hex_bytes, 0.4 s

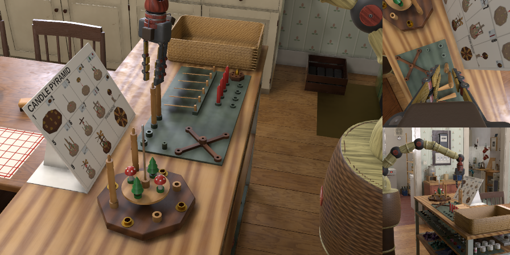R -110 701 1297, -7 99 -12, -86 0 50, 34. Base. Camera 907, 1 57 82, 100 -2 0

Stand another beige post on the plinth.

7DE8088C5800800800BE1800800800
